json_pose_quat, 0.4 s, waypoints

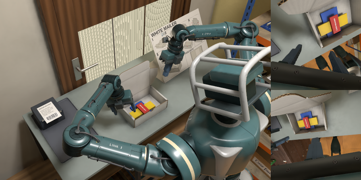R 415 -105 230, 0 28 -96, -2 -96 -28, 0. L 423 134 128, -7 -24 -97, -60 -77 24, 78. Base. Camera -208 584 1059, 54 -44 -72, -63 -78 1
{"right": {"position": [0.415, -0.105, 0.230], "rotation": [0.144, -0.990, 0.008, -0.001], "gripper": 0.000}, "left": {"position": [0.423, 0.134, 0.128], "rotation": [0.127, 0.940, -0.317, 0.006], "gripper": 0.078}, "base": [0.000, 0.000, 0.000]}

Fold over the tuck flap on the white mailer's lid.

{"right": {"position": [0.467, -0.057, 0.280], "rotation": [0.148, -0.989, 0.008, -0.001]}, "left": {"position": [0.455, 0.198, 0.143], "rotation": [0.183, 0.980, -0.076, 0.001]}}
